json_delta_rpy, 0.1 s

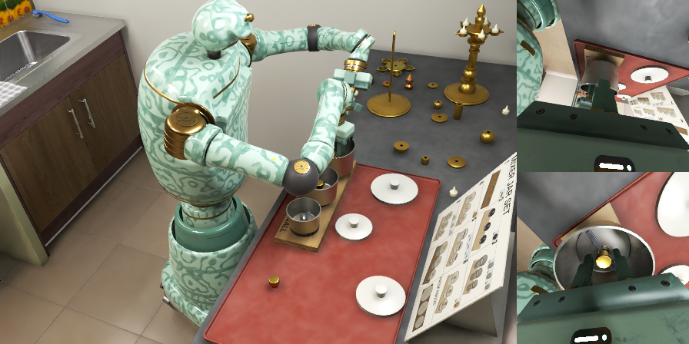R 445 -8 80, 0 -1 -100, 88 -47 0, 36. L 462 124 149, -11 -65 -75, 99 -17 -1, 0. Base. Camera 628 -1250 1061, -25 73 -63, 96 25 -9

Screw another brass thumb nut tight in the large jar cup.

{"right": {"position": {"x": 0.1, "y": -0.3, "z": -0.8}, "rotation": {"roll": 0.0, "pitch": -0.1, "yaw": 11.9}}}
